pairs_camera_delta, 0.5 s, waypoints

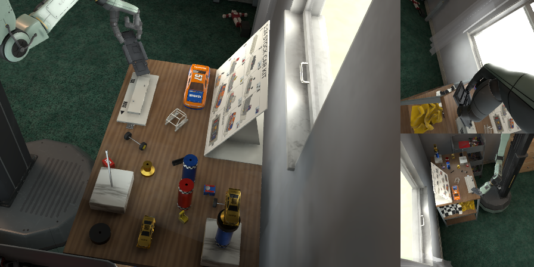R -264 -364 1524, 11 87 48, 90 -29 31, 30, tips 20 22 149, 20 88 150, 8 54 76, -14 51 67. Camera 1850, 9 -63 -77

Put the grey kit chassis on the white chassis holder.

position x=+38 y=+80 z=-61 rotation rx=-5.3 ry=+13.8 rz=+15.2 grip=-15 thumb thumb_x=+0 thumb_y=+21 thumb_z=-4 index index_x=+3 index_y=-21 index_z=-5 middle middle_x=+0 middle_y=+0 middle_z=+0 ring ring_x=+0 ring_y=+0 ring_z=+0
